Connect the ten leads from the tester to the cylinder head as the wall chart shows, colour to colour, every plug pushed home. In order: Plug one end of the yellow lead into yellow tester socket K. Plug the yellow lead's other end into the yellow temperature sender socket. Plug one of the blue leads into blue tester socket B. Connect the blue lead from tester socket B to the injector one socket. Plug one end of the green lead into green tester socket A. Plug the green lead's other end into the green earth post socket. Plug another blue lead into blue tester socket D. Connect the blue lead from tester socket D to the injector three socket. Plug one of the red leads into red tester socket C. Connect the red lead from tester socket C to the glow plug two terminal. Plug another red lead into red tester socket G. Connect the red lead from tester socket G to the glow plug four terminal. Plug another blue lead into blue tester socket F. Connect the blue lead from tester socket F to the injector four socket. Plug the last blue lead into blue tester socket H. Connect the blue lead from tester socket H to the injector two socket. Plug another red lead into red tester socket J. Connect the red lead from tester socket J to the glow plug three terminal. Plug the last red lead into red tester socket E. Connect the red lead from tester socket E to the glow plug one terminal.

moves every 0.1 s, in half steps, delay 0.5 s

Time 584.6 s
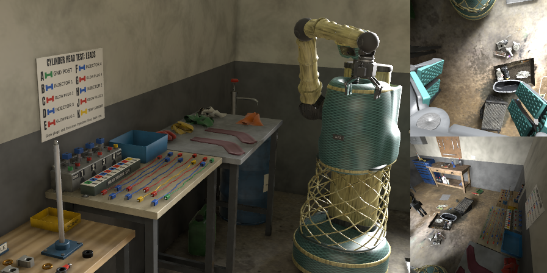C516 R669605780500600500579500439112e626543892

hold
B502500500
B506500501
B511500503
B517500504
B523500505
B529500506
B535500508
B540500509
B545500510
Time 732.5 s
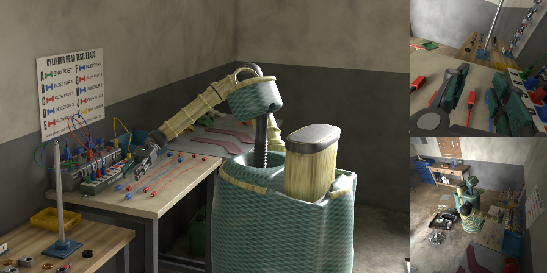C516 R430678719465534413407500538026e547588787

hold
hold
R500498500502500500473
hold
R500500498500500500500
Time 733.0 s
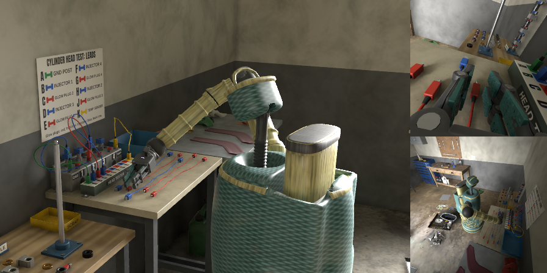C516 R430684719466534412407500537027e543592789

R500500500
hold
R500500500
hold
hold
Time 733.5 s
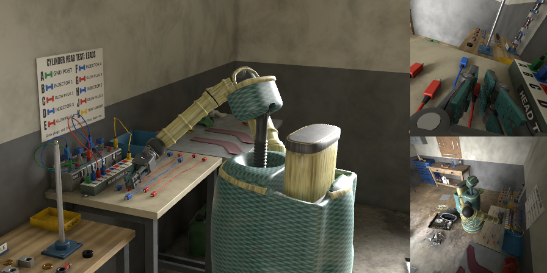C516 R430684719466535413407500537013e543591789

Re507512511
Re518532533
Re524548546
R500500500e524552548
Re524554546
Re521554542
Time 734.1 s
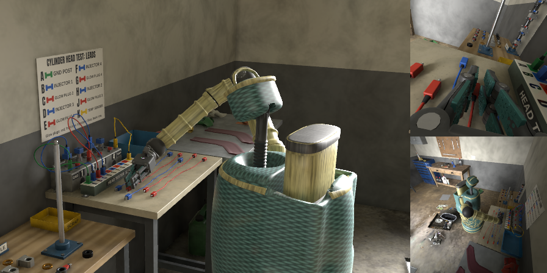C516 R430684719466534413407500537013e543591789

Re520554540
Re520554538
Re517554535
Re516554533
Re516554531
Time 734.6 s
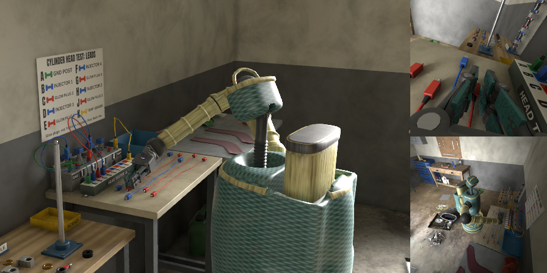C516 R430684719466535413407500536013e549603799

Re513552528
Re512552526
R502492501e513540519
R508466500504498499500e517500502
R513442495511496495500e517456484
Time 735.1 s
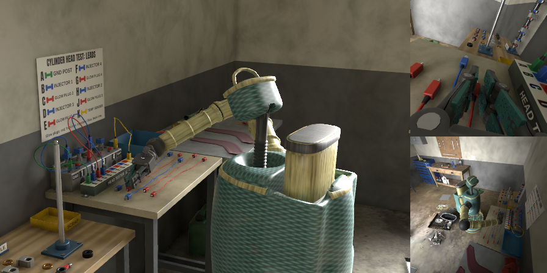C516 R430684719466535413407500537013e553617809

R515434492527490491500e503416460
R513438493542484486500e491386438
R511438495550482484500
R512436499552484485500
R510434506552488487500e490380408
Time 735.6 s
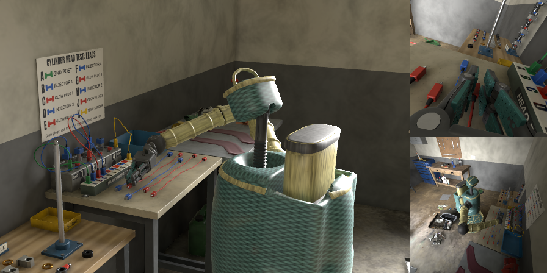C516 R431680720467536413407500536013e557627814

R499444515552490487500e482400410
R481470531552492487500e463412406
R463494542554496487500e447422402
R454514548554500487500
R453524551555504489500
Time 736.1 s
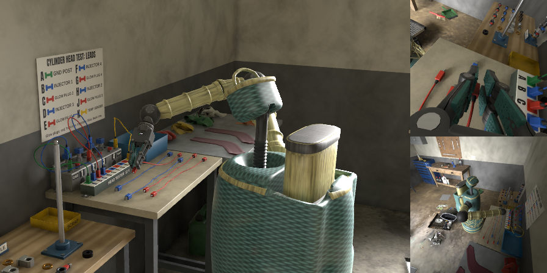C516 R435663719483571431403499523013e556598797

R454526548553508489500
R454524546553512489500e424454385
R451524545552514487500e416466383
R451524545552514485500e409478382
R453522544548516484500e406492387
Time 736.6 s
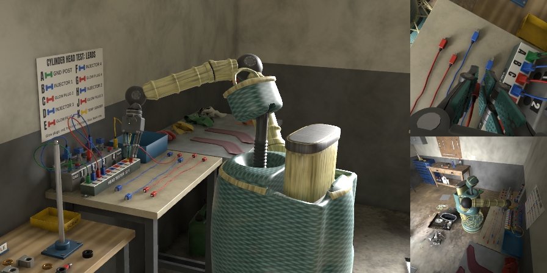C516 R426660731495597476402500520013e543573767

R453524544540514486500e410508409
R456528538523508492500e431520455
R464526529510502498500e454522491
R481514517
hold
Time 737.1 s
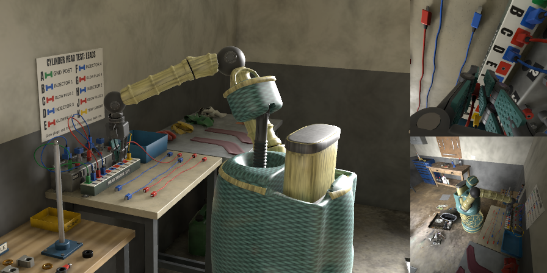C516 R414665743508597521406501533013e521566738

hold
hold
hold
R501508506
R503514512500502500500
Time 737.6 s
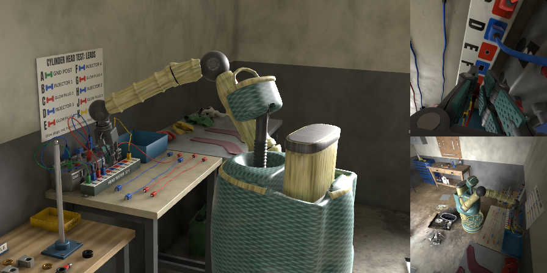C516 R406670749512594531407500536013e510569733

R503516514
R502512510
R501508504
R500512502
R500516502
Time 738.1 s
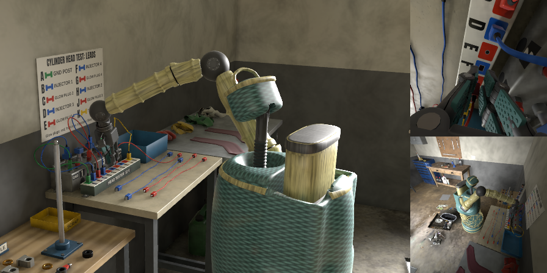C516 R406672750512594531407500536013e510570733

R500520502
R500524502
R500526502498500500500
R501520504496500501500
R501516504
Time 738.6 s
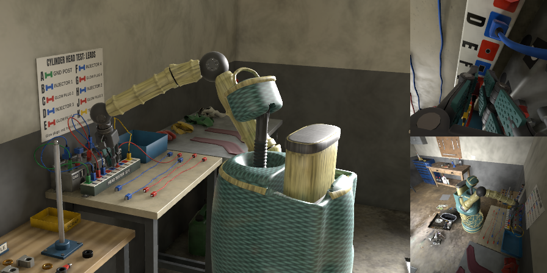C516 R407674751512594531407500537013e509570734

R501510504
R500506502
hold
R500506502500500500500
hold
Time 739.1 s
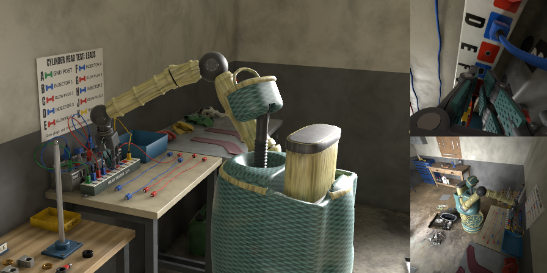C516 R407675751512594532407499537013e509570733

hold
R500506502500498500510
hold
R500504500
Re500504510
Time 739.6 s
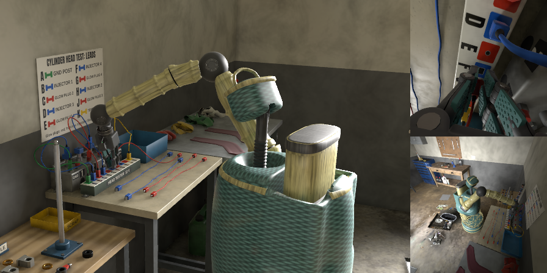C516 R407675751512594531407499537013e509570733

R500484490
R499456478
R516438463497494497500
R547440456495482489500e547472497
R566454457493472481500e552476510
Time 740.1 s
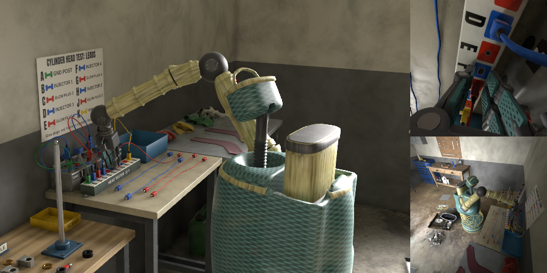C516 R407676751512594531407500536023e509570733

R567466463492462475500e544484518
R562474468491456471500e534492521
R561476473492454469500e529494520
R564476482494456468500e527496524
R565480498494456466500
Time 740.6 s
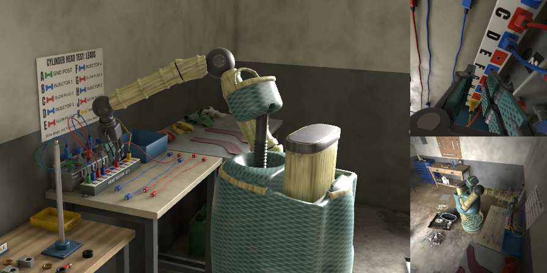C516 R413664744514594530404505528023e515566732

R561488522494456466500
R552496543494456466500
R539502558495458464500e505518546
R530506565497458464500e497522546
R527508568497458464500e498522542
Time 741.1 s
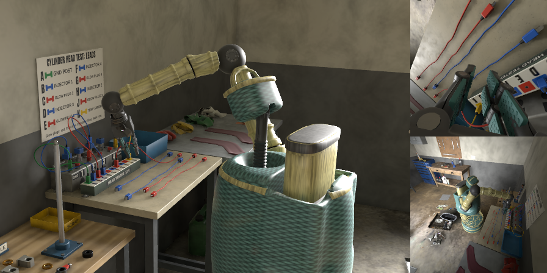C516 R430656737526591533406531487023e526563737

R529506567497460464500e501520537
R531506569499460461500e500518535
R530508571499460461500e502518533
R527508570499460461500
R526506566499462461500e502500501
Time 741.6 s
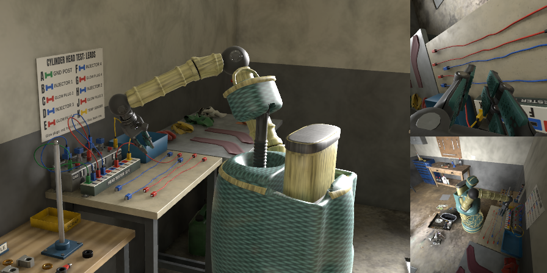C516 R442656750538582542433556452023e530566748

R529506567498462459500e502492489
R529506567496462458500e504494493
R529506569496464458540e508496498
R529506569496464458540
R529504567496464458535e511496502
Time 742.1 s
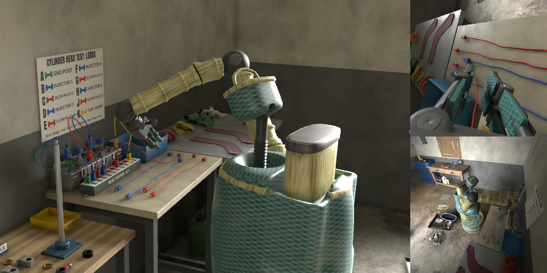C516 R451658771547567558482571432023e532570757

R529506567493466456500e507488486
R526506566491466457500e508492492
R527506568491466457500e517502512
R529512569491468457500e522508523
R529516567490468457500e523508527
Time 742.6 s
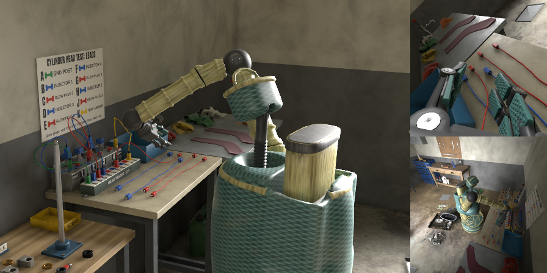C516 R457659787548552570528566431062e533570757

R523522560490468457500e521508526
R522528558488468458500e519510526
R522538558486470458500e517514529
R525546562487472462500e519518535
R523542550491478471500e513516528
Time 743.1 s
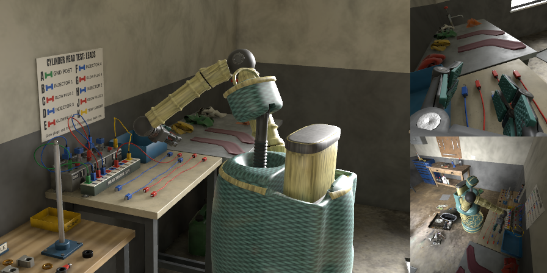C516 R465662806544540581570541442064e537569759

R512522524
hold
hold
hold
hold
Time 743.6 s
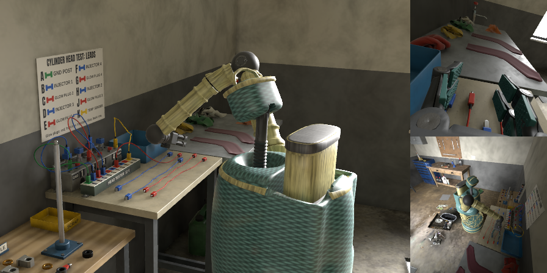C516 R471671822535535587592504461064e542573767

R502514508500500498463
R502528516
R499540515e482520519
R499542506e480520519
R500536502e481516513
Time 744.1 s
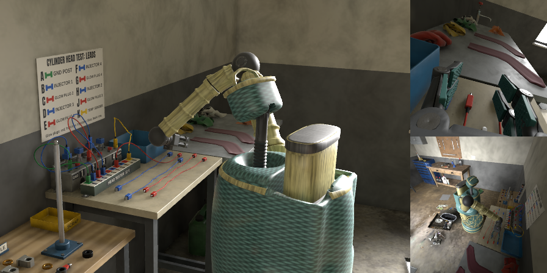C516 R472672823534534588593501464064e543573768

R500526500e485512508
R500516498
hold
hold
R500500498500500500473
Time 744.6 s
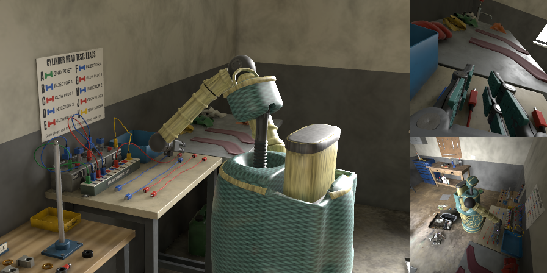C516 R472681826534534588593500464027e539577772

R500500500
hold
hold
hold
R502500500
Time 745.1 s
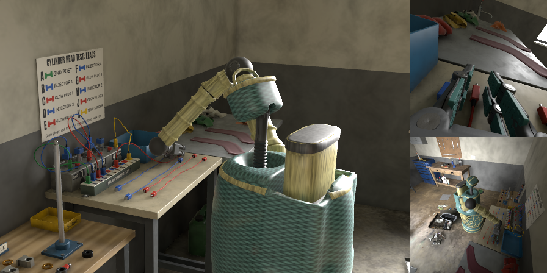C516 R472684826534534588593500464024e537579773

hold
hold
hold
R494470491499502502500
R486438483496504507500e531476484
R478414468484512520500e555474491
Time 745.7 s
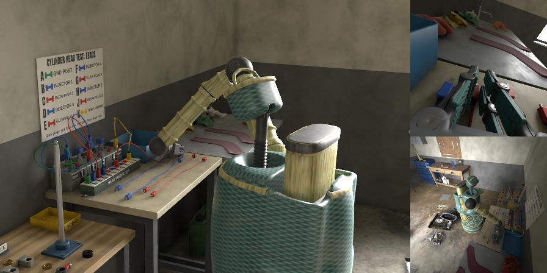C516 R472684826534534588593500464013e537579773

R470410462475520531500e565480498
R462410456470524536500e560486500
R457410451468524539500e548490501
R456412447468524539500e540492503
R458414446470526538500e532496503
R456416447470526538500e525498502
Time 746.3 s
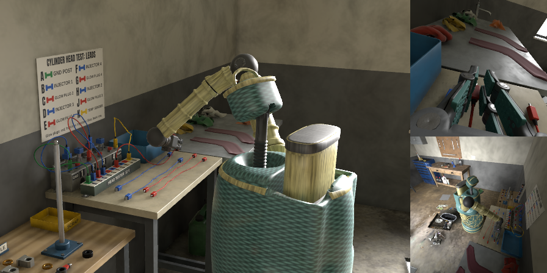C516 R469671822535544582590506458013e547574770

R454414445468524539500e521500503
R456414445468524539500e517500504
R454414445470524538500e515500503
R452416446470524538500e511500503
R447418443468524539500e507502502
